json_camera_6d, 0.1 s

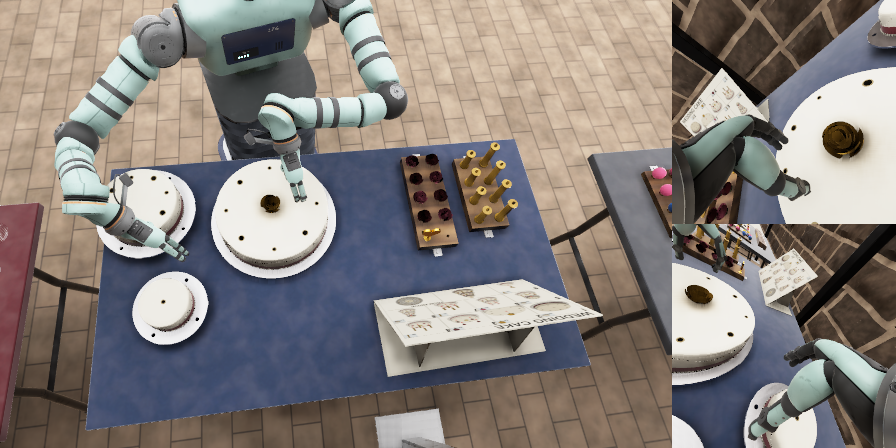R -384 45 966, 3 30 95, 85 50 -18, 81, tips 13 -10 103, 18 89 104, 3 90 105. L -109 -92 1084, -5 40 91, -43 -84 34, 54, tips 12 -6 105, 18 -73 105, 4 -73 105. Base. Camera 1117, 5 -39 -92
{"right": {"position": [-0.384, 0.045, 0.966], "rotation": [0.533, -0.812, 0.237, 0.846, 0.503, -0.178], "gripper": 0.081, "thumb": [0.013, -0.010, 0.103], "index": [0.018, 0.089, 0.104], "middle": [0.003, 0.090, 0.105]}, "left": {"position": [-0.109, -0.092, 1.084], "rotation": [-0.901, 0.376, -0.217, -0.431, -0.835, 0.341], "gripper": 0.054, "thumb": [0.012, -0.006, 0.105], "index": [0.018, -0.073, 0.105], "middle": [0.004, -0.073, 0.105]}, "base": [0.000, 0.000, 0.000]}

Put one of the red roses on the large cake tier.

{"right": {"position": [-0.384, 0.045, 0.966], "rotation": [0.533, -0.812, 0.239, 0.846, 0.503, -0.177], "gripper": 0.081, "thumb": [0.013, -0.010, 0.103], "index": [0.018, 0.089, 0.104], "middle": [0.003, 0.090, 0.105]}, "left": {"position": [-0.061, -0.106, 1.099], "rotation": [-0.873, 0.430, -0.231, -0.485, -0.813, 0.321], "gripper": 0.054, "thumb": [0.012, -0.006, 0.105], "index": [0.018, -0.073, 0.105], "middle": [0.004, -0.072, 0.105]}, "base": [0.000, 0.000, 0.000]}
